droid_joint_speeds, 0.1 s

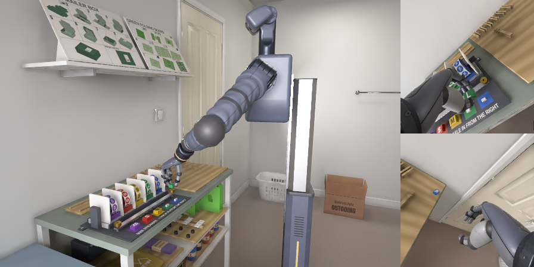R joints 47 101 -83 116 35 -34 76, 384 -521 193, 0 0 -100, 92 -40 -1, 35, tips 15 21 124, 23 71 125, 6 72 125, -10 40 66, -21 39 60. L joints 36 54 -79 117 13 -54 64, 431 175 88, 0 0 -100, -96 28 0, 16, tips 16 -30 124, 24 -61 125, 6 -62 125, -10 -42 56, -22 -41 51. Torso joints 900. Base. Camera 26 1241 492, 25 -96 -16, -97 -25 0

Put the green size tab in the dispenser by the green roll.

[0.00, -0.01, 0.00, -0.01, 0.01, 0.00, -0.01, 0.63, 0.000, 0.000, 0.000, 0.000, 0.000, 0.000, 0.000, 0.000, 0.000, 0.000, 0.000, 0.000, 0.000, 0.000, 0.000, -0.20, 0.17, 0.06, -0.39, -0.08, 0.39, 0.10, 0.99, 0.000, 0.000, 0.000, 0.000, 0.000, 0.000, 0.000, 0.000, 0.000, 0.000, 0.000, 0.000, 0.000, 0.000, 0.000, 0.000, 0.000, 0.000, 0.00]
